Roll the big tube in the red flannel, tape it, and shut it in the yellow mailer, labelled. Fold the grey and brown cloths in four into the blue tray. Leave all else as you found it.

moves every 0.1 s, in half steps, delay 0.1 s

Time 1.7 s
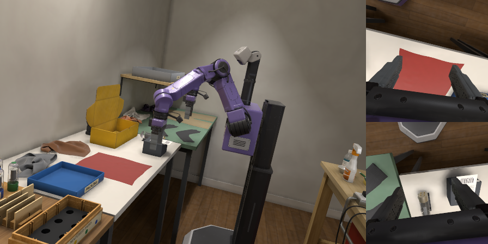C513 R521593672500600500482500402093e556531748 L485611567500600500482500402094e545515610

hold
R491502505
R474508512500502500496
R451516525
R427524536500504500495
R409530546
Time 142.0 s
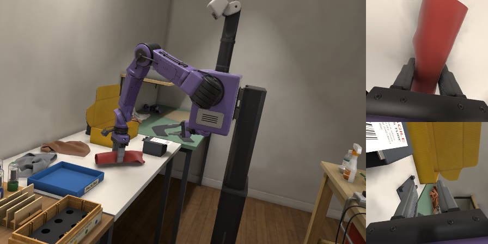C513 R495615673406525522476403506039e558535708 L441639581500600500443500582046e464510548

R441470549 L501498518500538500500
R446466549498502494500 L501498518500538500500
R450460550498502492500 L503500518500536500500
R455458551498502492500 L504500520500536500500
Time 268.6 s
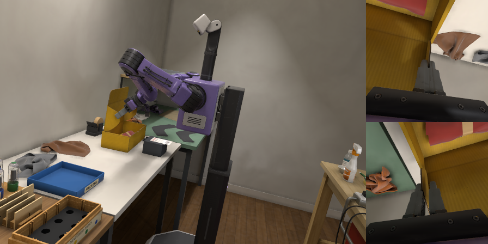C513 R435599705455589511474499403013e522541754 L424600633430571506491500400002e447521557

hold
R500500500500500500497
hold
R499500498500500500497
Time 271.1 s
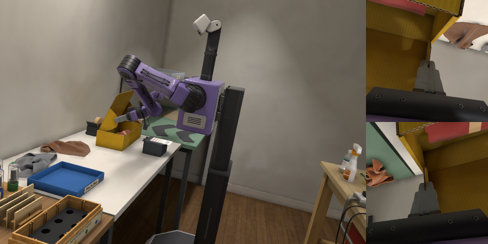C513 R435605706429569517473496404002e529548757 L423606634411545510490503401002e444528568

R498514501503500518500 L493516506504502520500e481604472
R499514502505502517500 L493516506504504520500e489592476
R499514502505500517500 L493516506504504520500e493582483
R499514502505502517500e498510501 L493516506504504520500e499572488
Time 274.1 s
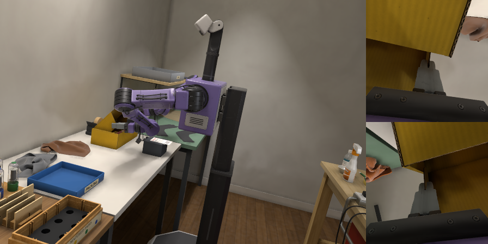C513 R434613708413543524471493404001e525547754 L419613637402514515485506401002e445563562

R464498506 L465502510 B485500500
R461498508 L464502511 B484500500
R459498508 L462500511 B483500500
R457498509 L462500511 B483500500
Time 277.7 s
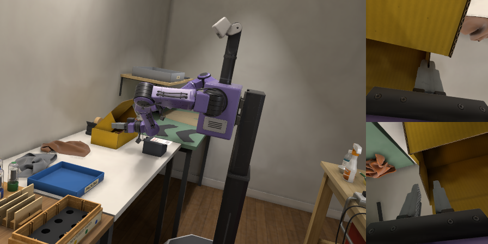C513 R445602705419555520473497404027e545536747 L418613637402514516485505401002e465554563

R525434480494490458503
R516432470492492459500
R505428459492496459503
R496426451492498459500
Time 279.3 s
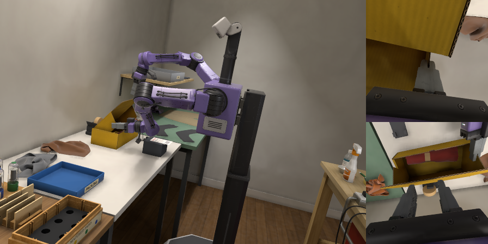C513 R436573677483598504478500402043e518511717 L419613637402514516485505401002e465554563

R468544482497500488500
R479532492
hold
hold
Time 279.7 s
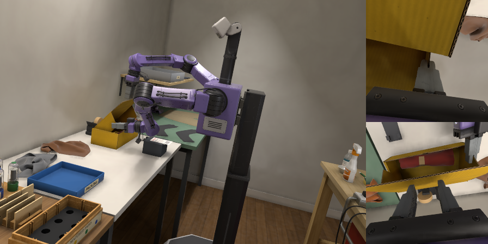C513 R430580673492600502478500402043e510516709 L419613637402514516485505401002e465554563

hold
hold
R506502500
R510504499500502500500
R513504500
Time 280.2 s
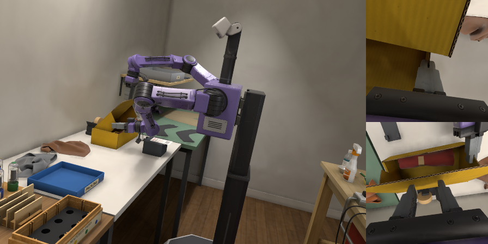C513 R430580673492600501478500402043e509517709 L419613637402514516485505401002e465554563

R510506499
R510506497501500502500
R510508497
R512508497501500504500
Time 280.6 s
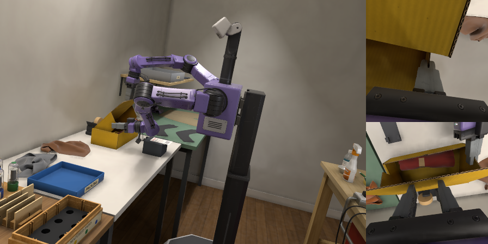C513 R431581673491600502477500403043e510516710 L419613637402514516485505401002e465554563

R514512498501500504500
R514514498501500504500
R516516497501500504500e509502516
R515518495501500504500
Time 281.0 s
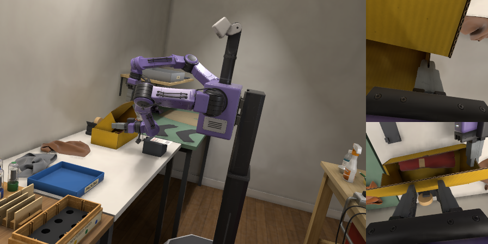C513 R433583672489599502478500403043e512515712 L419613637402513516485506401002e465554563

R515518495501500504500
R515520495501500504500
R513522496501500504500
R512524497501500504500
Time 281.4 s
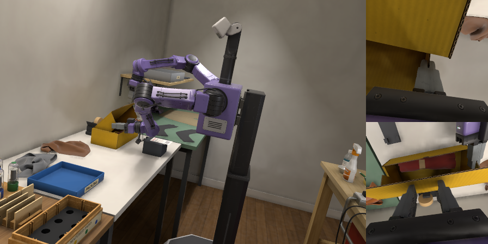C513 R435585672487599503477500403043e513515714 L419614637402513516485506401002e465554563

R512524497499500504500
R510524499500500506500
R510526499500500508500
R508526500503500512500
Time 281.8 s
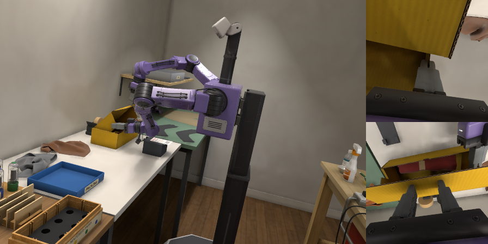C513 R437587672484599504477500403043e514515715 L419614637402513516485506401002e465554563

R506526498505500515500
R504526499505500517500
R504524499504500520500e510500514
R502524499504500522500
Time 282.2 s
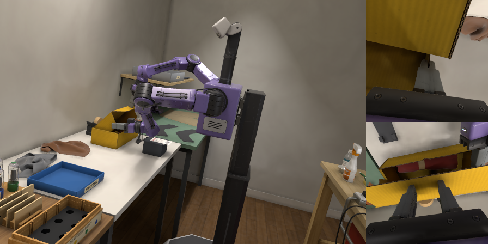C513 R438591671477597505477500403043e515514716 L419614637402513516485506401002e465554563

R500524500504500522500
R500526500506500521500
R498526501506500519500
R498524501506500519500
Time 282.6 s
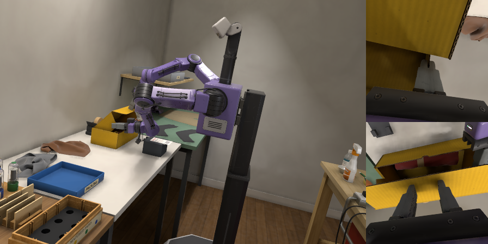C513 R438594671465594508477499403043e517514718 L419614637402513516485505401002e465554563

R496524501504500520500
R494522502504500522500
R494524502504498522500
R492524502506498521500
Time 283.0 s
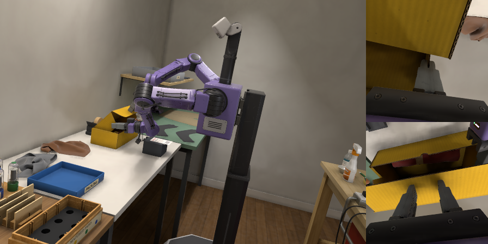C513 R437597671455589510477499403043e518513718 L418614637402513516485505401002e465554563

R492522502506500519500
R492520502505500517500
R492518502505500515500
R494514502504500513500
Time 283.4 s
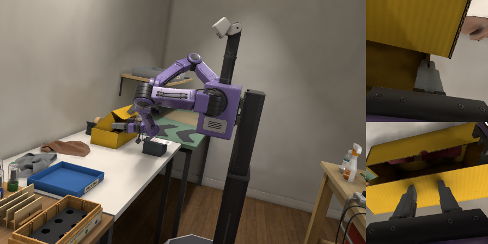C513 R436600672446583512477499403043e517512717 L418614637402514515485506401002e465554563

R496512501503500510500
hold
hold
hold
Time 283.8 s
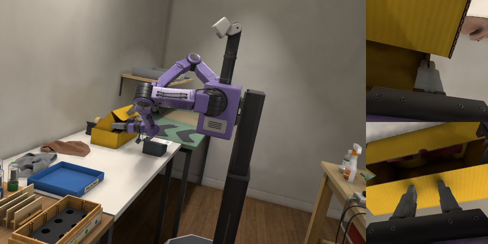C513 R435601672440579513477499403042e516513716 L418614637402514515485506401002e465554563

hold
L500498500500500500518
hold
R499504502
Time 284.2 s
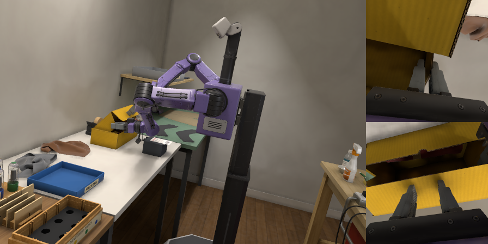C513 R435602672440579513477499403043e516513716 L418613637402513515485506401020e465554563

L500502500
L500502500500500500504
L499502498
L499502496499502498500
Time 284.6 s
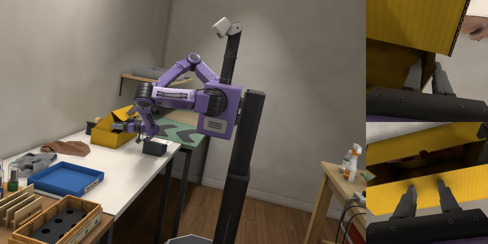C513 R435602672440579513477499403043e516513716 L419613637402513515485506401024e465554563

L502500493498506499500
L508500493495512497500
L516498491492522494500
L524498491489530491500
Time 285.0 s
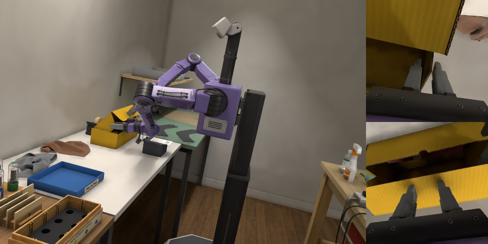C513 R435602672440579513477499403043e516513716 L420613636403515520481504402024e465551561

L531498487488536489500
L537500483488538489500
L540500482490540486500
L539498478492540486497e516412470
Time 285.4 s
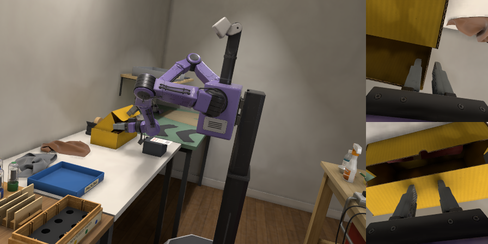C513 R435602672440579513477499403043e516513716 L425613634410522537462500408024e465542555

Re499506504 L526490469489530478500e525396472
L511480459485520471497e533394463
L496470451480512466500e541402440
L489466449478506463496e546414430
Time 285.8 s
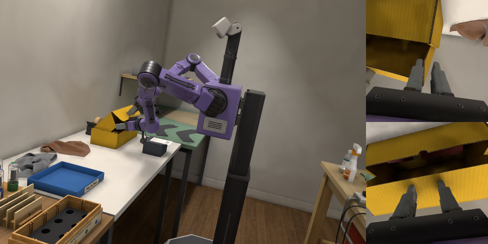C513 R435602672440579513477499403043e516513717 L428611629418533547450500413020e468530551

L486460460480502462500e547424440
L482456474486498460495e547426461
L479452492490496459500e548418494
L477450500492494459497e553406530
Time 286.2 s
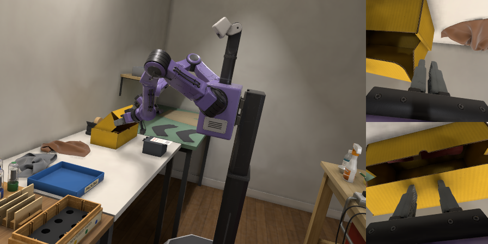C513 R435602672440579513477499403042e516513717 L426605623427553544449501414011e475518542

L476450505491492457500e563394565
L479450506492490459497
L483456507493492462500
L485462506495492468500
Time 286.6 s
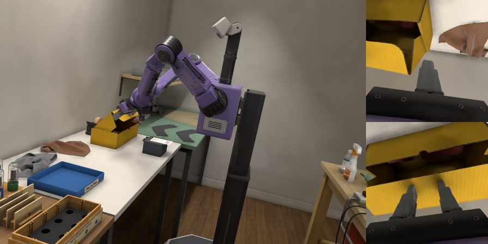C513 R435602672440579513477499403042e516513717 L423598623440570538453508412000e483503548

L487470506496494474500e615430704
L483466505496494480500e620460715
L485470506e585482646
L490478503e539494561
